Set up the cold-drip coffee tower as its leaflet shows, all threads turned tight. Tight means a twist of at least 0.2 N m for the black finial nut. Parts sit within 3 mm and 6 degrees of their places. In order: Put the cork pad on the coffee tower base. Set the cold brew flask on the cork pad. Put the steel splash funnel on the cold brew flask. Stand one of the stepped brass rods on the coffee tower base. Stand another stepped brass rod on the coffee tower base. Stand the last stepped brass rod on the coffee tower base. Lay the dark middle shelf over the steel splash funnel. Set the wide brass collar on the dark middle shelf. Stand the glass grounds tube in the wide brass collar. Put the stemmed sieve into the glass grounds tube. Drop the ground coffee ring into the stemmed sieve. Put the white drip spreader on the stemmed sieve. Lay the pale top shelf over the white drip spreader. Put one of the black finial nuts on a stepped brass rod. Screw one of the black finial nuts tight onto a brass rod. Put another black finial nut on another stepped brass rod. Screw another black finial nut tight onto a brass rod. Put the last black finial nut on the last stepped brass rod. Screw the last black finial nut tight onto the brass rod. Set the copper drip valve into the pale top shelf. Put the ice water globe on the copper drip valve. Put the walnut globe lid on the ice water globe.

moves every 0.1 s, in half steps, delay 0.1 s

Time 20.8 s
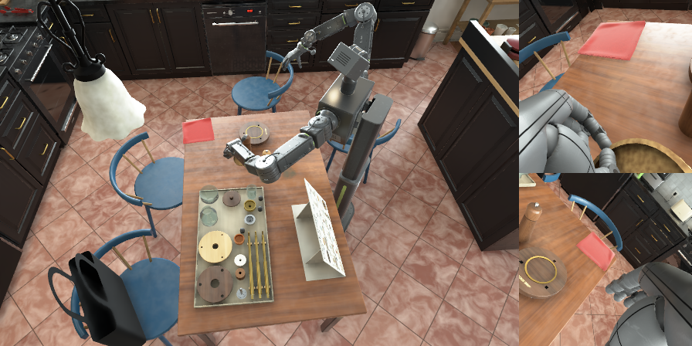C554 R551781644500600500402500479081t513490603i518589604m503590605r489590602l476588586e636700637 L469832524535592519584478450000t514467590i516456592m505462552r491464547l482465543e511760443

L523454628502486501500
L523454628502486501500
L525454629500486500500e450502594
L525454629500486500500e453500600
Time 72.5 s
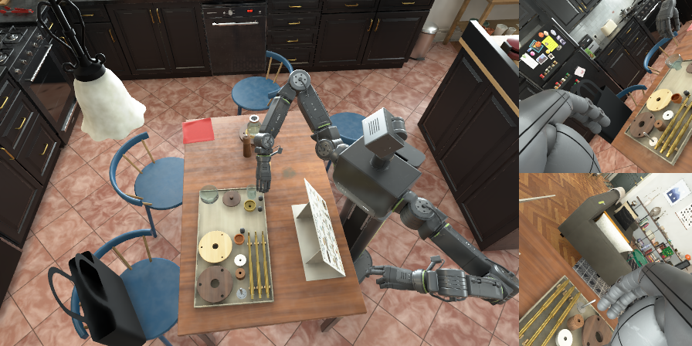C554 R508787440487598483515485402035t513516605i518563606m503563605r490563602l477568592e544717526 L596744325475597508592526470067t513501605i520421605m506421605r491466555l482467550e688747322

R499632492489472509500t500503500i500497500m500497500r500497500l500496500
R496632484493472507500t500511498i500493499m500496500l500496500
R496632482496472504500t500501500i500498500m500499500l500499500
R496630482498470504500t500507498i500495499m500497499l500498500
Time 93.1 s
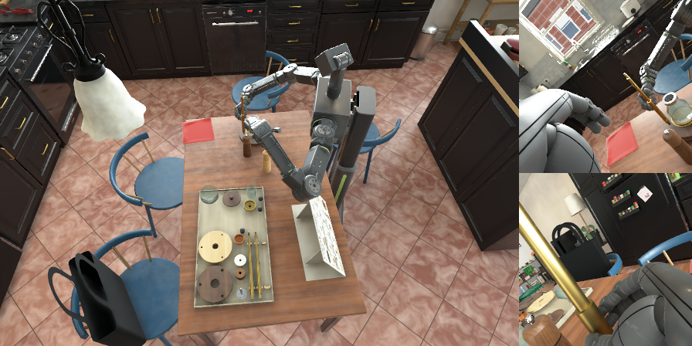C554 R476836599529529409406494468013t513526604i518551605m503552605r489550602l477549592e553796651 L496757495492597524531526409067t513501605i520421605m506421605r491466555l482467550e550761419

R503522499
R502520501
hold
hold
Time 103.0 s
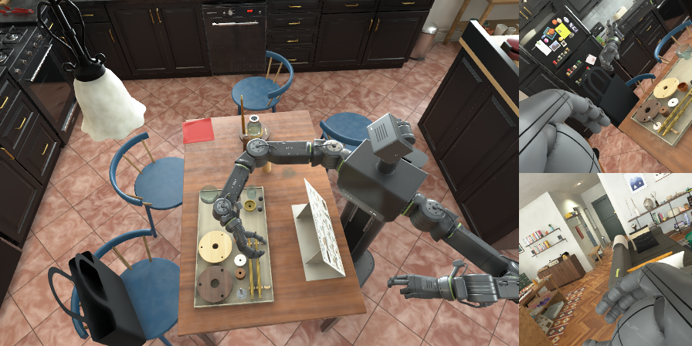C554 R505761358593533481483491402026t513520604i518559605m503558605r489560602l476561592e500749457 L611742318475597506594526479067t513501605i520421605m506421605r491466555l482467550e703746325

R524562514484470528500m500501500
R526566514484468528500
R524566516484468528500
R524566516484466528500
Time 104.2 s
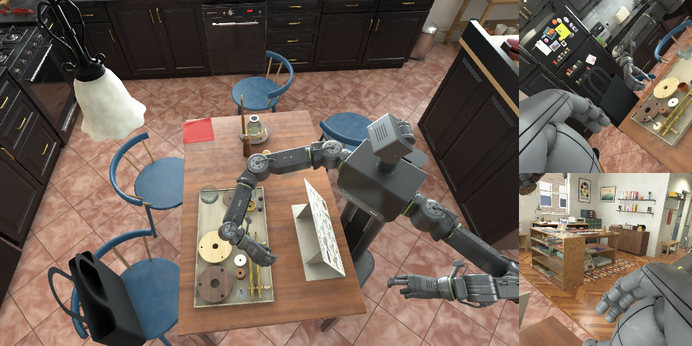C554 R514797366565575513549473417026t513520604i518559605m503559605r489560602l476561592e501759445 L611742318475597506594526479067t513501605i520421605m506421605r491466555l482467550e703746325

R508566516484468530500e504508480
R506566516484468530500e502498476
R504566516484466530500e504496480
R502566516484466530500
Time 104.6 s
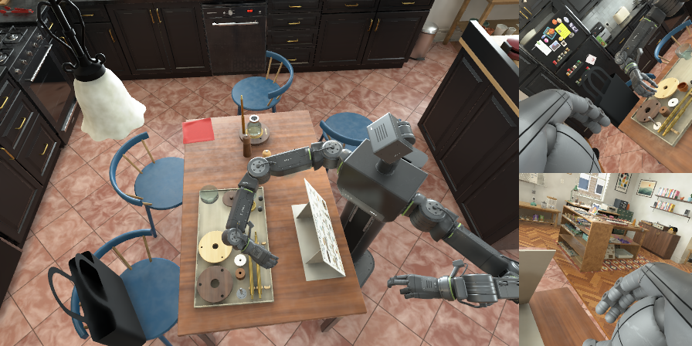C554 R515810368547587516568476431026t513520604i518559605m503559605r489560602l476561592e502761442 L611742318475597506594526479067t513501605i520421605m506421605r491466555l482467550e703746325

R500568516484468530500
R498568514484468530500e504500484
R496568516484468530500e502500482
R492566516484466530500e504502486
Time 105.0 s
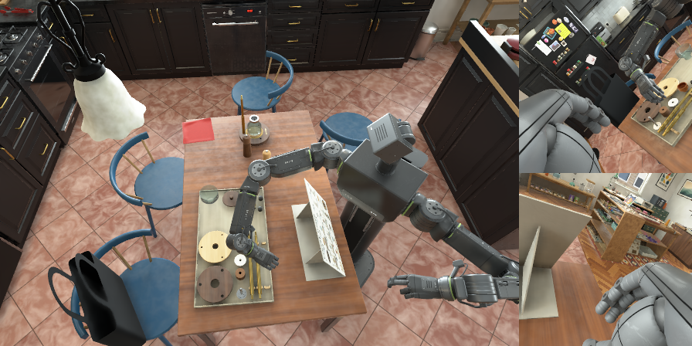C554 R514822370528595515584484449026t513520604i518559605m503559605r489560602l476561592e503761440 L611742318475597506594526479067t513501605i520421605m506421605r491466555l482467550e703746325

R490566516484466528500e504510488
R490568516484468528500
R488568516484468530500
R486568516484468530500
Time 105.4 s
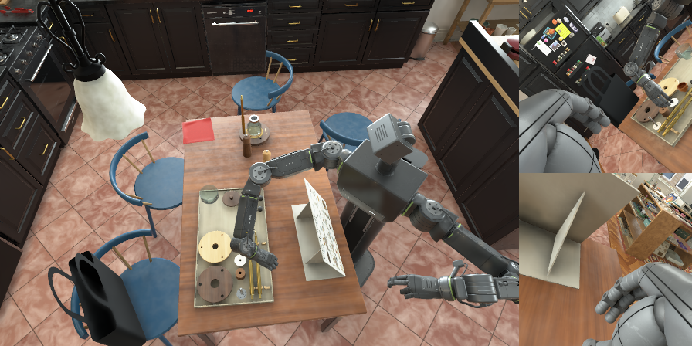C554 R512835373509599510594495467026t513520604i518559605m503559605r489560602l476561592e503762438 L611742318475597506594526479067t513501605i520421605m506421605r491466555l482467550e703746325

R484568516484468530500
R480570516482468530500
R480568516482468530500
R480568516484468528500
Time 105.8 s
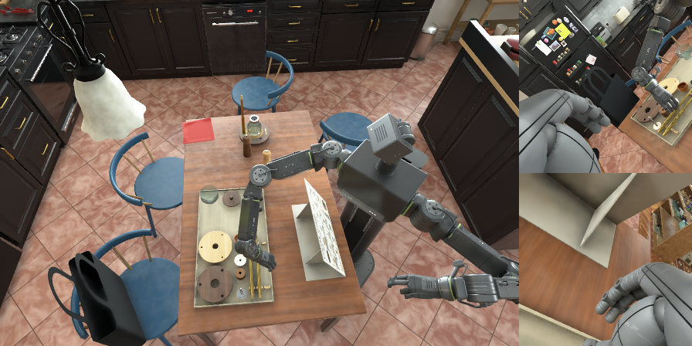C554 R508847375490599500599510486026t513520604i518559605m503559605r489560602l476561592e504765438 L611742318475597506594526479067t513501605i520421605m506421605r491466555l482467550e703746325

R482562516486470528500
R484556514486474524500
R488544512488478520500
R490532510492484514500
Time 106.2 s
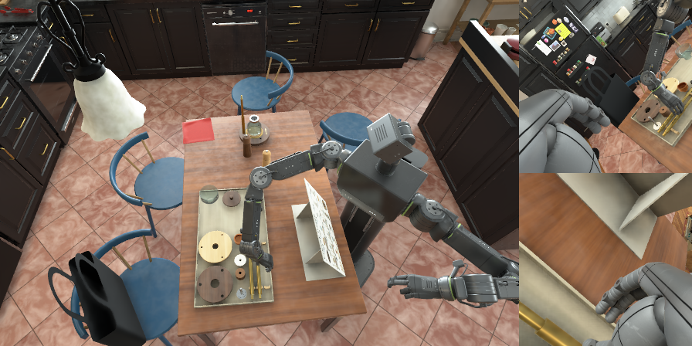C554 R504858376475596488597525502026t513520604i518559605m503559605r489560602l476561592e504769439 L611742318475597506594526479067t513501605i520421605m506421605r491466555l482467550e703746325

R494518506496490508500
R498508504498496504500
hold
hold
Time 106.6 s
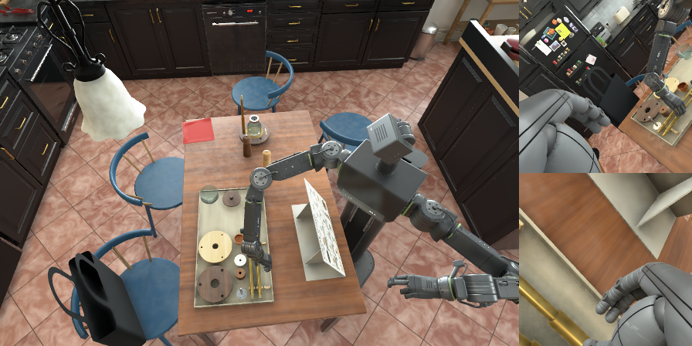C554 R503861377471595484595530507026t513520604i518559605m503559605r489560602l476561592e504770439 L611742318475597506594526479067t513501605i520421605m506421605r491466555l482467550e703746325

hold
R500512502498500506500
R500526504496500512500
R496540504498500512500
R490542502
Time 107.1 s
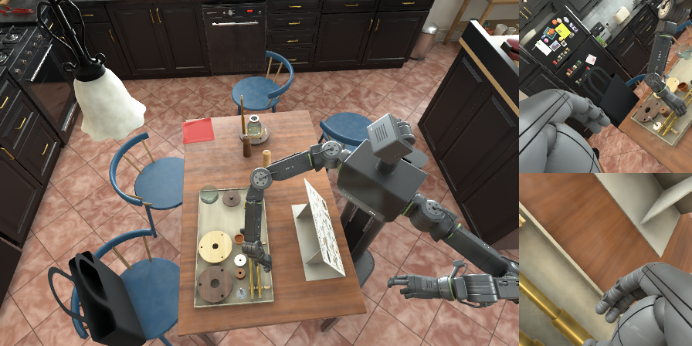C554 R503863377468593484594533507026t513520604i518559605m503559605r489560602l476561592e505771439 L611742318475597506594526479067t513501605i520421605m506421605r491466555l482467550e703746325

R488540500
R488532502
R494520502
hold
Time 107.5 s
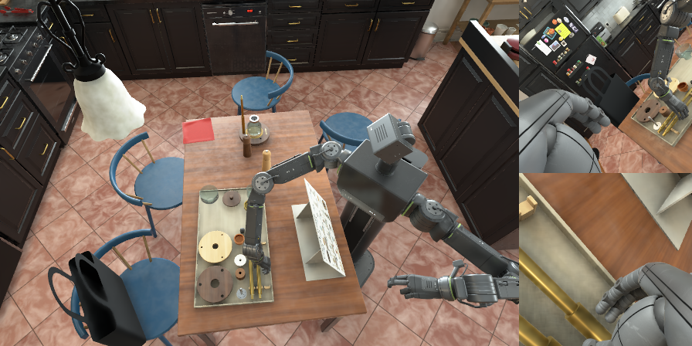C554 R501870377466592483593536507026t513520604i518559605m503559605r489560602l476561592e507775437 L611742318475597506594526479067t513501605i520421605m506421605r491466555l482467550e703746325

hold
hold
R500500502
R498502502
hold
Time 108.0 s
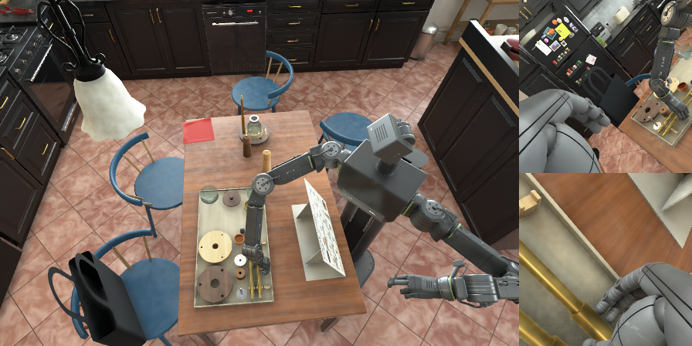C554 R500871377465592483593536506026t513520604i518559605m503559605r489560602l476561592e507776436 L611742318475597506594526479067t513501605i520421605m506421605r491466555l482467550e703746325

R500502502
hold
hold
hold
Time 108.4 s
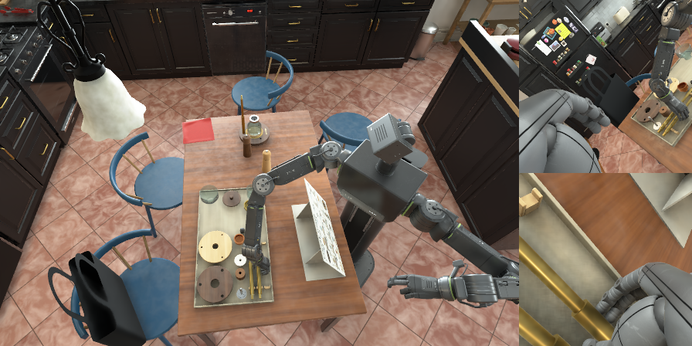C554 R500872377466592483593536507026t513520604i518559605m503559605r489560602l476561592e507777436 L611742318475597506594526479067t513501605i520421605m506421605r491466555l482467550e703746325

Rt500504500i500496500m500495500r500494500l500495500
hold
Ri500496500m500495500r500494500l501495500
Rt500503500i500496500m500494500r500494500l501494500
Rt500503500i500496500m500495500r500494500l500494500
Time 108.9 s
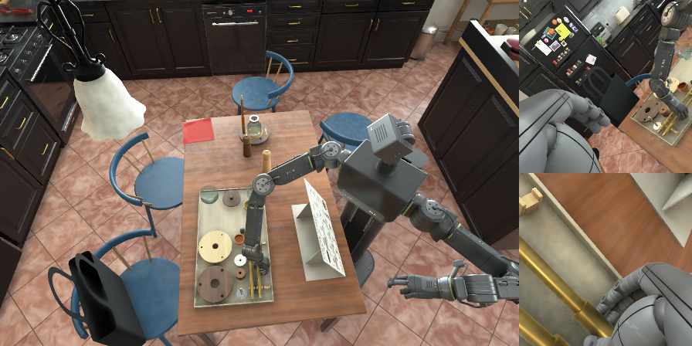C554 R500872377466592483593536507018t513524604i518555605m503554605r489554602l477556592e507777436 L611742318475597506594526479067t513501605i520421605m506421605r491466555l482467550e703746325

Rt499499500i500496500m500497500r500499500l500494500
R500498502i500496500m500500499l500494500
Rt500502500i499500500m500498499r500497499l500497500
Rt501509498i500497499m500496498r500497499
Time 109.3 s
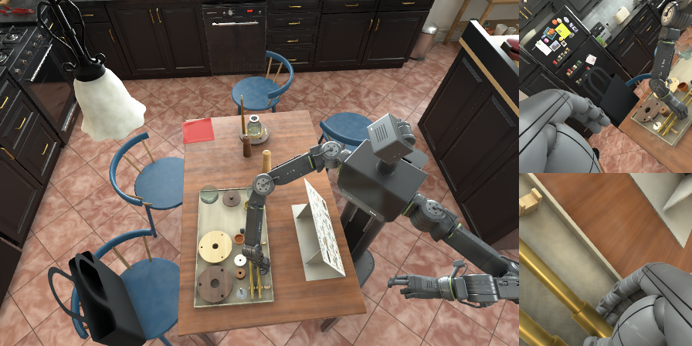C554 R500872377466592483593536507017t513523604i518552606m503552606r489552603l477548592e507777436 L611742318475597506594526479067t513501605i520421605m506421605r491466555l482467550e703746325

Rt501516496i499493498m500494498
Rt501519494i500490497m500493498r501496498
Rt501517494m500493497
Rt501518494i500490496m501492497l500499500
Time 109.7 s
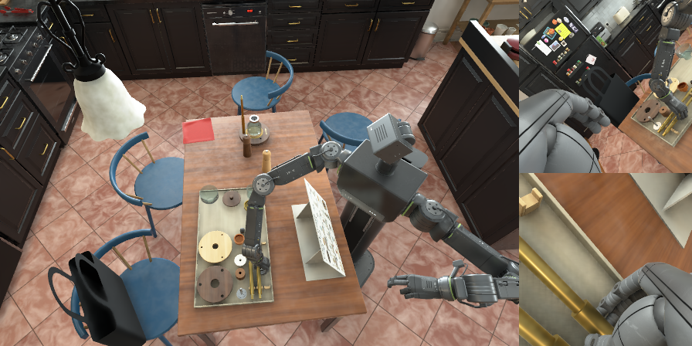C554 R500872377466592483593536507013t513526604i518551605m503552606r489552602l477548592e507777436 L611742318475597506594526479067t513501605i520421605m506421605r491466555l482467550e703746325

hold
Rr500497499
Ri499491497
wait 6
R500474502
R500452502
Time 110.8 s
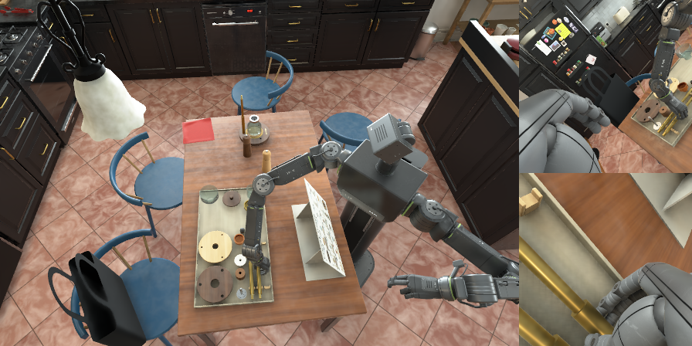C554 R500872377466592483593536507013t513526604i518551605m504551606r489552602l477547592e507777436 L611742318475597506594526479067t513501605i520421605m506421605r491466555l482467550e703746325

R500440502498498508500
R502442502498496518500
R504444502500492528500
R506446502500490536500
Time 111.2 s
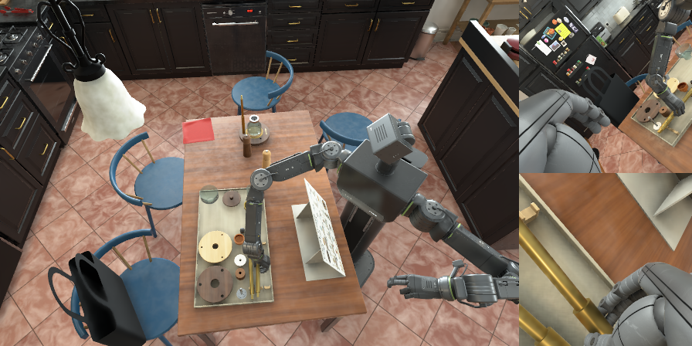C554 R500864377462591482591540507013t513526604i518551605m504551606r489551602l477547592e504770439 L611742318475597506594526479067t513501605i520421605m506421605r491466555l482467550e703746325

R506444504500488542500
R506444504498486542500
R506442504498484542500
R506442504498484542500e496474508
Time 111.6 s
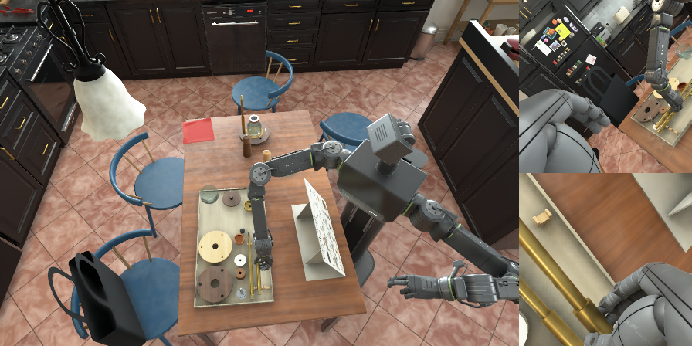C554 R500854377443579479579560513013t513526604i518551605m504551606r489551602l477547592e502760439 L611742318475597506594526479067t513501605i520421605m506421605r491466555l482467550e703746325

R504436506498482542500e496484514
R502430506498482540500e496480514
R500416508502476538500e496460508
R500404506506472536500e498446506
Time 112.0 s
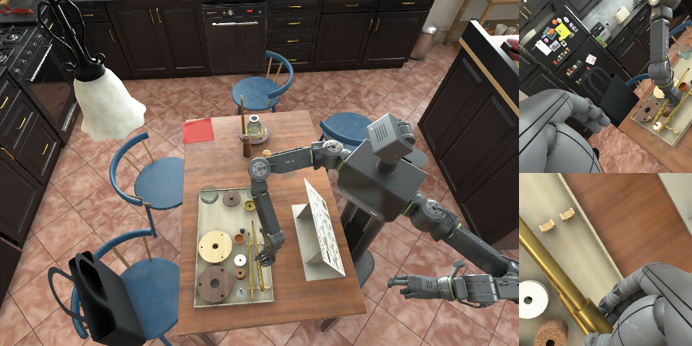C554 R500843378428563471560578520013t513526604i518551605m504551606r489551602l477547592e502755441 L611742318475597506594526479067t513501605i520421605m506421605r491466555l482467550e703746325

R500396508508470534500e500442508
R500392508512470530500e502432508
R500388508520472518500e506418508
R498384508528474506500e510418508
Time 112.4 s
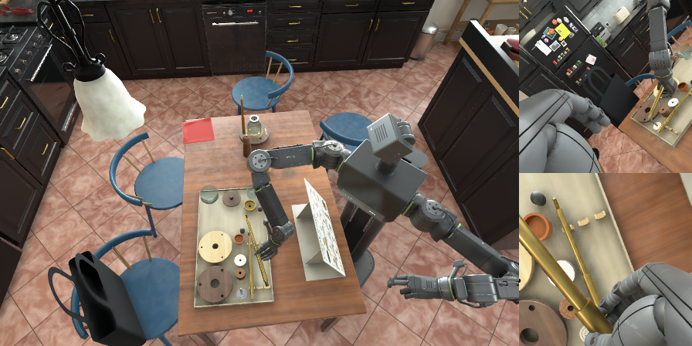C554 R500825378422549460538587532013t513526604i518551605m504551606r489551602l477547592e501745443 L611742318475597506594526479067t513501605i520421605m506421605r491466555l482467550e703746325

R498392506534478498500e516418500
R498404504534484494500t499517494m500491496e522416490
R498422502530488494500e526422480
R500442502522492496500e522442482
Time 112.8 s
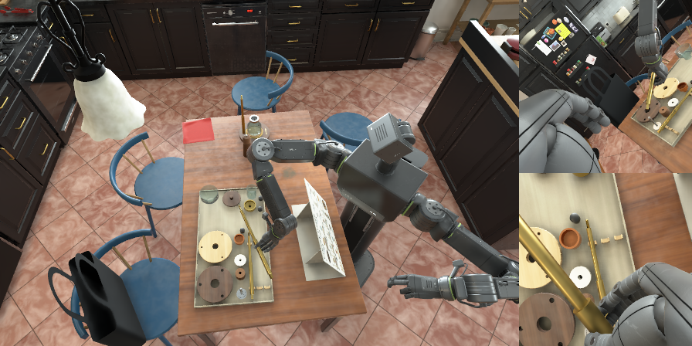C554 R500807379427555458531580551013t513526604i518551605m504551606r489551602l477547592e504731444 L611742318475597506594526479067t513501605i520421605m506421605r491466555l482467550e703746325

R500464502514496498500
hold
hold
hold
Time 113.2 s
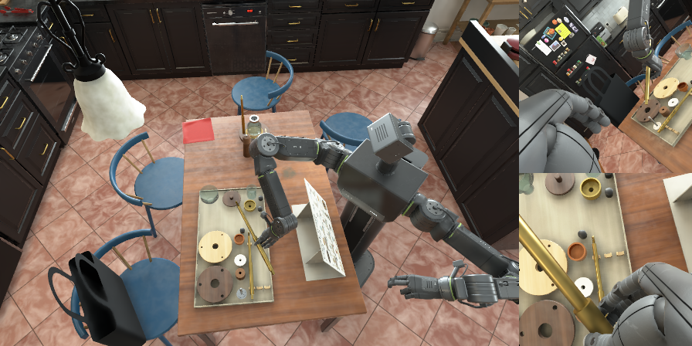C554 R500799379430560462530574561013t513526604i518551605m503551606r489551602l477547592e506723442 L611742318475597506594526479067t513501605i520421605m506421605r491466555l482467550e703746325

hold
hold
B499496494
B496490485
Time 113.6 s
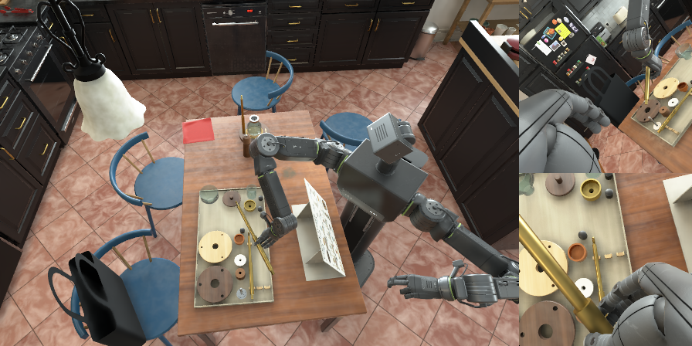C554 R500799379430560462530574561013t513526604i518551605m503551606r489551602l477547592e506723442 L611742318475597506594526479067t513501605i520421605m506421605r491466555l482467550e703746325

B492482474
B489475463
B486469453
B483463444
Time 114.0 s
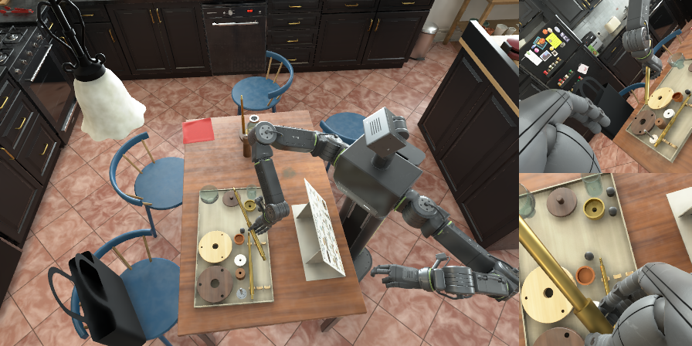C554 R492799399427560468535574558013t513526604i518551605m503551606r489551602l477547592e504723458 L597742328475597508592526471067t513501605i520421605m506421605r491466555l482467550e692746327

B481458437
B479454431
R503498504 B477451426
B475449422
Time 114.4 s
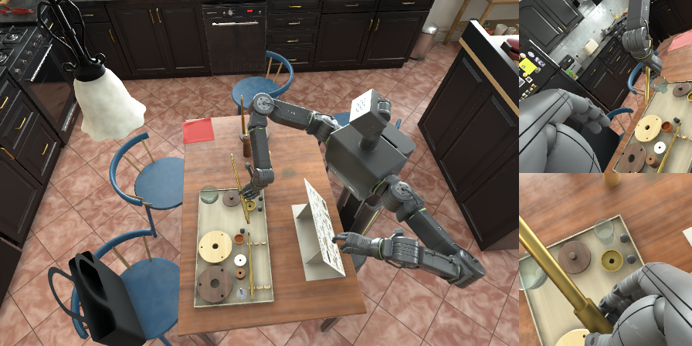C554 R480799445422560483546573550013t513526604i518551605m503551606r489551602l477547592e504723498 L570742355477597513585526454067t513501605i520421605m506421605r491466555l482467550e665746335

Rt498517494r501499500 B474448420
B474447419
B475448421
B477450424
